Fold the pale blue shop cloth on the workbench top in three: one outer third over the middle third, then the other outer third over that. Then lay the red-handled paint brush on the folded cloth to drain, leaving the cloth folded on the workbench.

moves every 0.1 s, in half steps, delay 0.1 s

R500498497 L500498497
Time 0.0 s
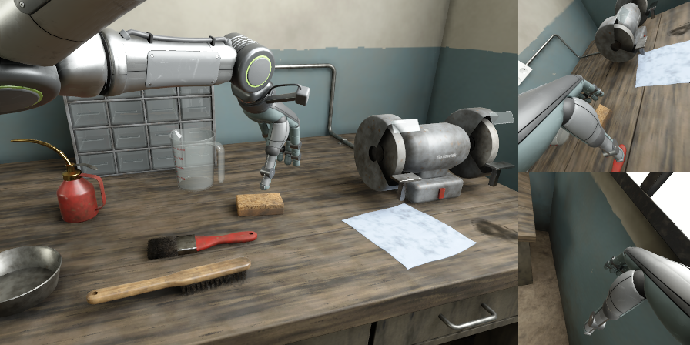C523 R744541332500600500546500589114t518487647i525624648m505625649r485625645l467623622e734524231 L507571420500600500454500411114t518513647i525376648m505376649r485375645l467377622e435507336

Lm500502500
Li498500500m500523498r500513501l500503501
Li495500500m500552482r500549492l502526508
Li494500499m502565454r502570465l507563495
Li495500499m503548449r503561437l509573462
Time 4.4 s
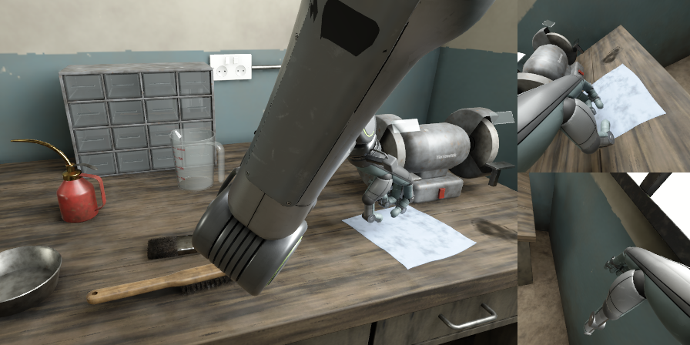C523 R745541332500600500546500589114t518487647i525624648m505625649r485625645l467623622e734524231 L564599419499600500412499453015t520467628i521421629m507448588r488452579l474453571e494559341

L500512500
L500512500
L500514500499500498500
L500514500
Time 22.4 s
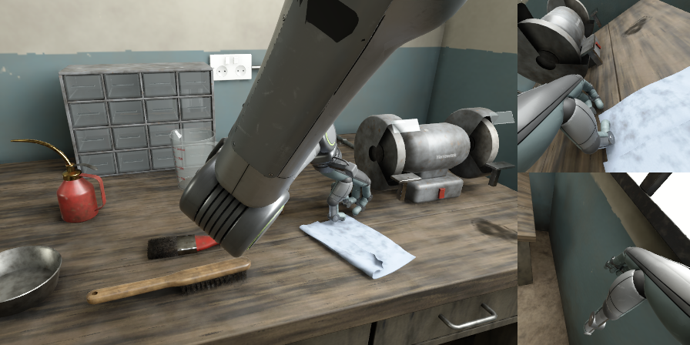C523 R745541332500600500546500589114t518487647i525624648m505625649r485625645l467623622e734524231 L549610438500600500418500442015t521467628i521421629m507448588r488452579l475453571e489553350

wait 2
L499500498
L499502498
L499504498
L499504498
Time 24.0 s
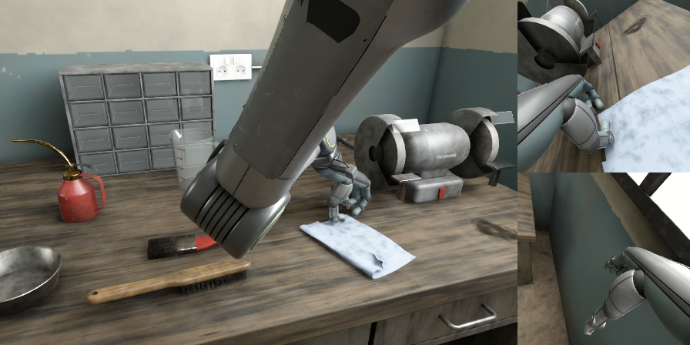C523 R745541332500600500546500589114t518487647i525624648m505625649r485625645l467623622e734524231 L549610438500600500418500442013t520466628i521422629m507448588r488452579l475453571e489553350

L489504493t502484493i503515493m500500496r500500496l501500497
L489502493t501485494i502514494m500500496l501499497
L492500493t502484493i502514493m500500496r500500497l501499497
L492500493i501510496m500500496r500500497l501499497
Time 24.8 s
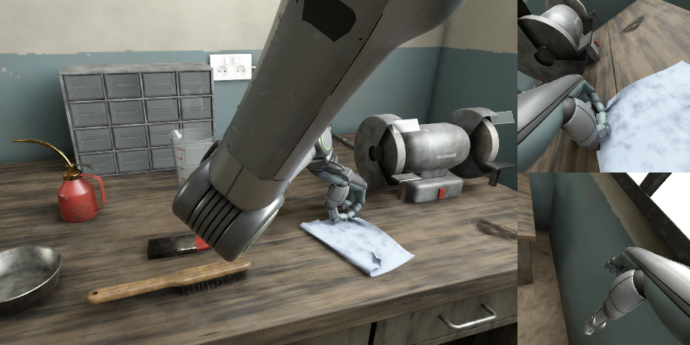C523 R745541332500600500546500589114t518487647i525624648m505625649r485625645l467623622e734524231 L547611436500600500418500442000t522451624i523435626m508448579r489452571l475452564e487553348

Lt502484492i503516492m500499497r499499497
Ll500499498
Lm500498499r500499498
Lm500499499r500498499
Lr500498499
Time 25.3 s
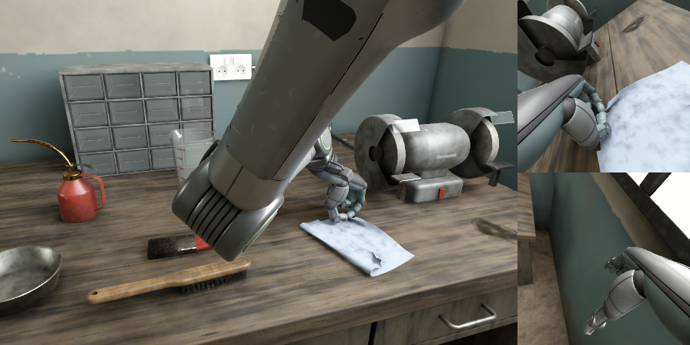C523 R745541332500600500546500589114t518487647i525624648m505625649r485625645l467623622e734524231 L547611437500600500418500442000t522451625i523435627m508447575r488450567l474451561e487553348

L497500500500500500500
L495500496
L492498493498498501500t502483491i503517491
L488490491
L487478490
L484470489t503482490i504517490
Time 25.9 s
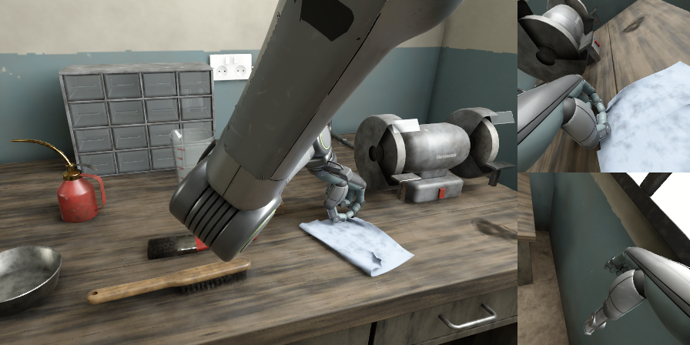C523 R745541332500600500546500589114t518487647i525624648m505625649r485625645l467623622e734524231 L546610436500600500419500442000t521451626i523436628m508447574r488449567l474451561e486552348

L483464488t503481489i504518489
L476466486
L472468484
L467472480
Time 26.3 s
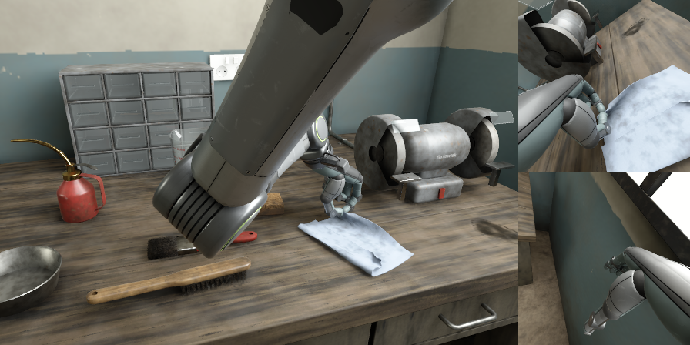C523 R744541332500600500546500589114t518487647i525624648m505625649r485625645l467623622e734524231 L543605434500600500419499441000t521451627i522436628m508447574r488449567l474451561e481550347

L462476477
L460480475
L459486476
L459496474
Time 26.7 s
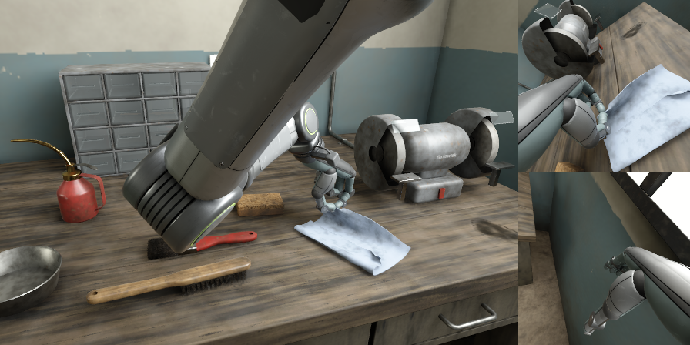C523 R744541332500600500546500589114t518487647i525624648m505625649r485625645l467623622e734524231 L537601431499600500419499441000t521451627i522436628m508447574r488449567l474451561e474547345

L459502474
L458508472
L459510474
L462516477
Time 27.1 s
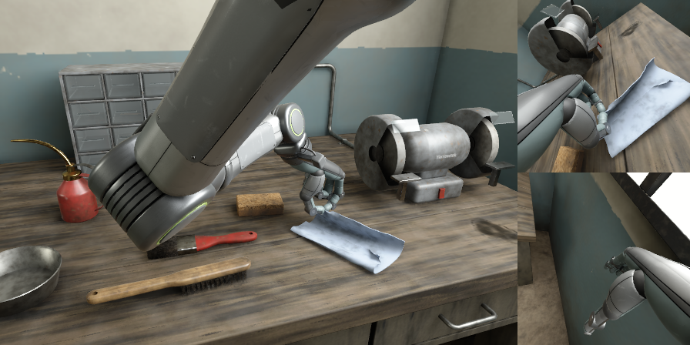C523 R744541332500600500546500589114t518487647i525624648m505625649r485625645l467623622e734524231 L530601427500600500419499441000t521451627i522436628m508447574r488449567l474451561e467544341

L468518479
L474522482
L479522486
L486520488
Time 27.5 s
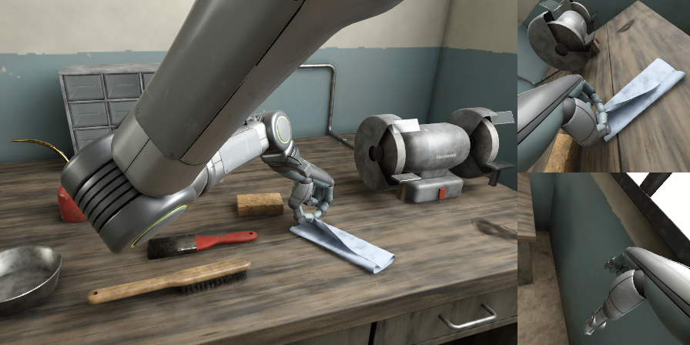C523 R744541332500600500546500589114t518487647i525624648m505625649r485625645l467623622e734524231 L524604423500600500419500441000t521451627i522436628m508447574r488449567l474451561e463542337

L489512493
L495506496
hold
hold
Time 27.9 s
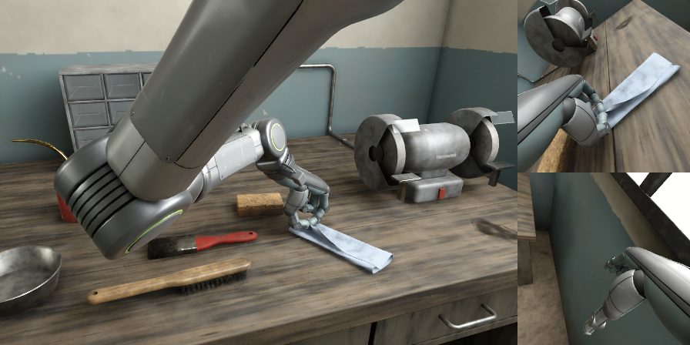C523 R744541332500600500546500589114t518487647i525624648m505625649r485625645l467623622e734524231 L522607422500600499419499441000t521451627i522436628m508447574r488449567l474451561e462543335

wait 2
Lt502488493i503512493m500500502r500501502l501501502
Lt500500498i500501498m500501509r500503507l501502507
Lt500509501i499492501m500500509r500502506l501502506
Lt500510502i499491502m500501511r500502509l500501504
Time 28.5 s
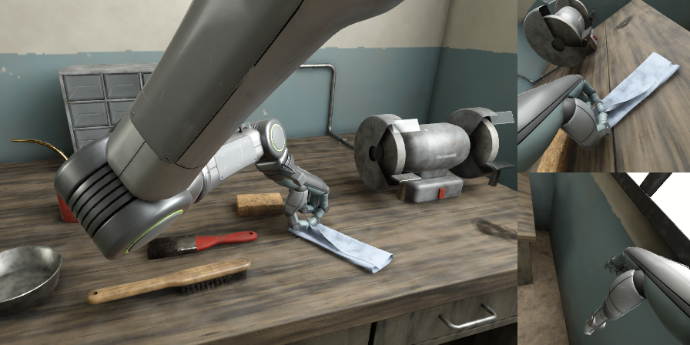C523 R744541332500600500546500589114t518487647i525624648m505625649r485625645l467623622e734524231 L522607422500600499419499441000t521453626i522435628m508448579r488451571l475452565e462543335

Lt500510502i499491502l500500502
Lt499504501i499497501r500501504l500500502
Lm500500502r500500502l500500502
Lt500499500i500501500l500500502
L496498495l500500502
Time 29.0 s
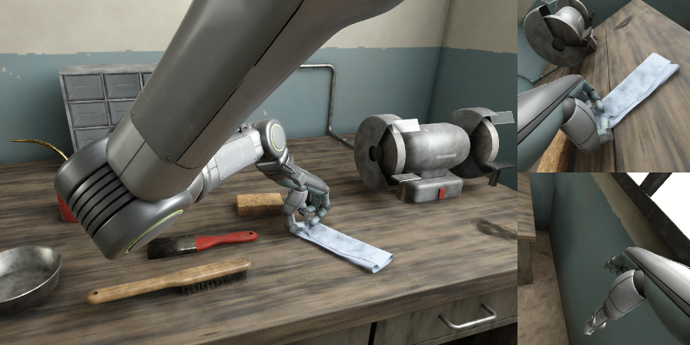C523 R744541332500600500546500589114t518487647i525624648m505625649r485625645l467623622e734524231 L522607422500600499419499441007t520462628i521426630m508448588r488452578l474453569e462543335

L493500491
L488500484
L482498481t500502500i500498500l501501501
L481492479t499505500i499495500
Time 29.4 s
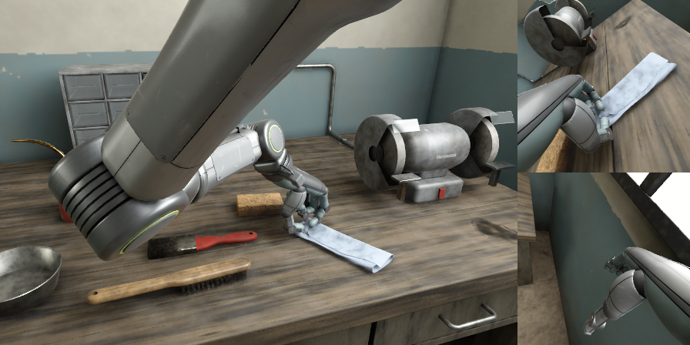C523 R744541332500600500546500589114t518487647i525624648m505625649r485625645l467623622e734524231 L521607420499600499419499441006t521462628i521427630m508448589r488452579l474453571e461542334

L482482481t499506500i499495500
L488468484502500499500t500504500
L489458489
L484452482
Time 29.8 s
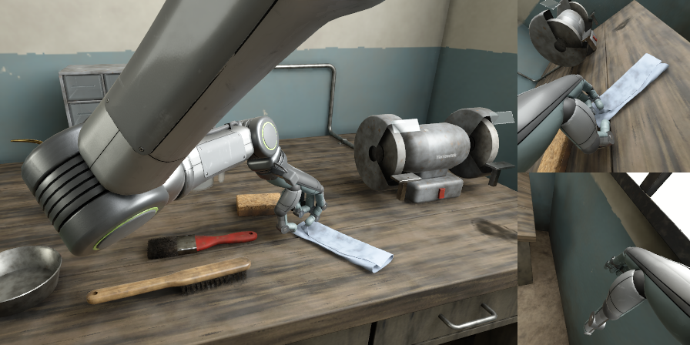C523 R744541332500600500546500589114t518487647i525624648m505625649r485625645l467623622e734524231 L518604418500600500419500441014t520467628i520422630m508448589r488452579l475454571e457540332

L472452474500496500500t500501500i500498500
L457456465500488500500t499505500i499495499
L445462462500478500500t499509502i499492500
L437468468500470500500t499508501i499493500
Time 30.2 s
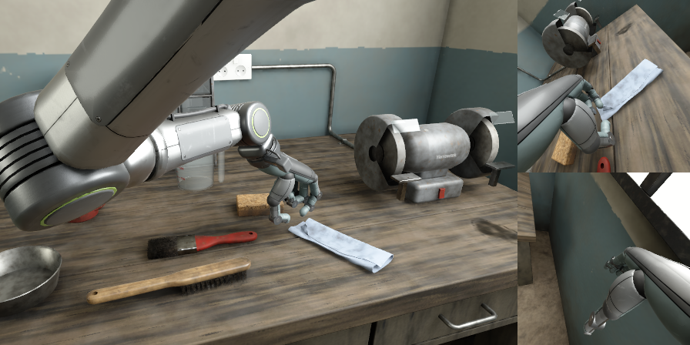C523 R744541332500600500546500589114t518487647i525624648m505625649r485625645l467623622e734524231 L513596414500600500421500438018t520470628i520418630m508448589r488452579l475454571e449532330

L435470475500462500500t500504500
L435472482500458500500t500501499
L436474484500456500500
L438474485500458500500
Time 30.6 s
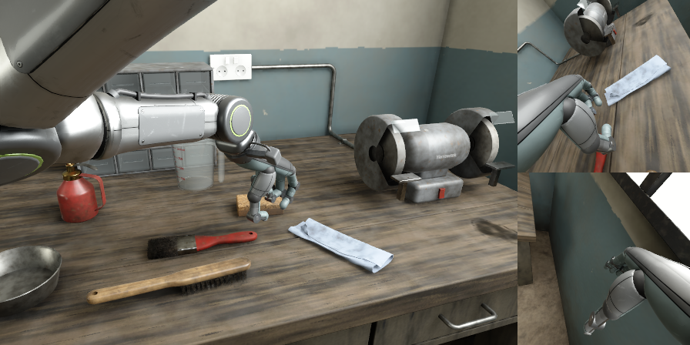C523 R744541332500600500546500589114t518487647i525624648m505625649r485625645l467623622e734524231 L502591410500600500437500423027t520475628i519413630m508448589r488452579l475454571e438520324

L442476484500460500500
L453478488500468500500
L467484490500476500500
L482490494
